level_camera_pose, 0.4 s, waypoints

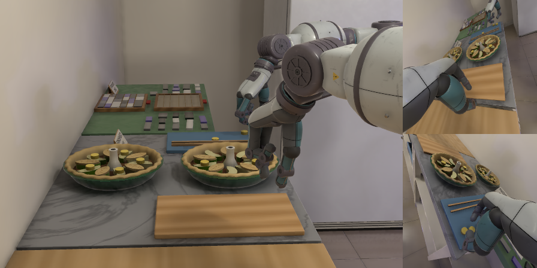R 157 464 1561, 0 100 1, -74 1 -67, 14, tips 24 34 133, 26 83 136, 9 54 93. L 132 367 909, 0 100 0, 54 0 -84, 14, tips 21 -34 153, 23 -83 155, 8 -54 93. Camera 513, 0 30 95, 100 0 0
R539616640500600501426501433014t500500500i500500500m500500500 L533592477500600500554500416014t500500500i500500500m500500500

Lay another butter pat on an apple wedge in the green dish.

R541616643501600501425501434015t500499500i500499500
